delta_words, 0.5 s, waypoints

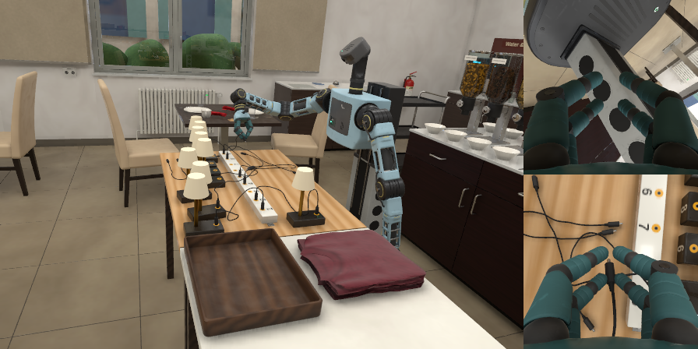R -54 515 1901, 22 83 -51, -91 -1 -42, 4, tips 18 -10 131, 19 10 131, -19 12 132, -19 -12 132. L 582 992 1542, -12 63 76, -78 -53 32, 17, tips 19 17 131, 19 -17 131, -19 -16 131, -19 17 131. Base. Camera 1465, 2 36 93, 100 -7 0

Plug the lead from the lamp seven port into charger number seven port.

R left 10 near 80 tipaway 18 ccw 11 tipleft 12 close 1i500500500m500485494r500514494 L up 1 tipright 1 open 1t500500499i500499499m500500500r500500500 B500500500
